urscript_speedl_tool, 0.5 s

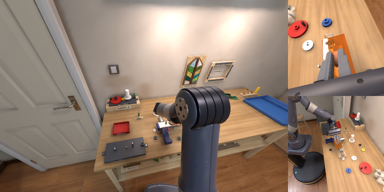R 266 541 459, 76 62 20, 25 0 -97, 11. Base. Camera 1501, 0 59 81, 100 0 0

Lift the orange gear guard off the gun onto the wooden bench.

speedl(in_tool([0.010, 0.114, 0.161, 0.17, -0.01, -0.13]), a=5)
rq_move(255)
set_base([0.000, 0.000, 0.000])
